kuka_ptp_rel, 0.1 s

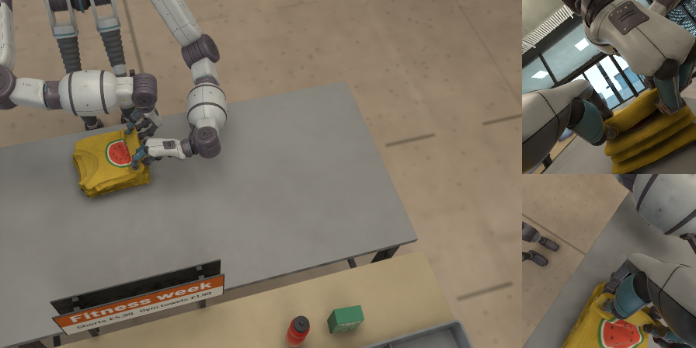R joints 99 11 -85 92 73 -97 -11, 616 101 97, 1 -66 -75, 0 75 -66, 3, tips 20 43 153, 32 64 154, 7 68 154. L joints 59 26 -22 76 112 -80 -77, 747 96 96, -1 -69 -72, 0 72 -69, 4, tips 23 -41 154, 31 -66 156, 7 -64 156. Torso joints 462. Base. Camera 1785 104 1795, -46 20 -87, 28 96 7

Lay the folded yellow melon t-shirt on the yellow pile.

R: PTP_REL {A1 0.05, A2 0.17, A3 0.07, A4 0.18, A5 0.06, A6 -0.07, A7 -0.01}
R: GRIP(18.3)
R: SET_thumb({thumb_x -1.0, thumb_y -19.5, thumb_z 4.0})
R: SET_index({index_x 0.4, index_y 18.1, index_z 3.0})
R: SET_middle({middle_x 0.3, middle_y 10.3, middle_z 1.1})
L: PTP_REL {A1 0.08, A2 -0.07, A3 -0.04, A4 0.06, A5 -0.06, A6 0.07, A7 0.14}
L: GRIP(17.3)
L: SET_thumb({thumb_x -1.5, thumb_y 19.4, thumb_z 3.9})
L: SET_index({index_x 0.1, index_y -16.8, index_z 3.0})
L: SET_middle({middle_x -0.4, middle_y -13.6, middle_z 2.0})
